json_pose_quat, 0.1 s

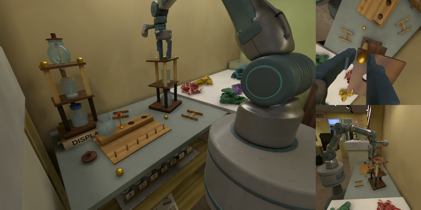R 630 102 355, -1 0 -100, 77 63 -1, 34. Base. Camera -227 411 453, 87 -27 -41, -32 -95 -6
{"arm": {"position": [0.630, 0.102, 0.355], "rotation": [0.003, -0.429, -0.903, 0.004], "gripper": 0.034}, "base": [0.000, 0.000, 0.000]}

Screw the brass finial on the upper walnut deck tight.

{"arm": {"position": [0.623, 0.107, 0.356], "rotation": [0.002, -0.198, -0.980, 0.003]}}
